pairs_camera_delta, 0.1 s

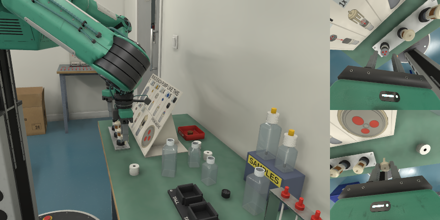R -161 102 995, -3 95 31, 32 31 -90, 30. L -245 13 1220, 0 95 30, -51 26 -82, 42. Base. Camera 1280, 3 -95 -31

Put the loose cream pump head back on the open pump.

R: position x=-9 y=-46 z=+18 rotation rx=-0.1 ry=+0.0 rz=+0.1 grip=-10 | L: position x=-13 y=-12 z=-3 rotation rx=-1.5 ry=-2.0 rz=-7.8 | base forward=+0 left=+0 turn_left=+0.0
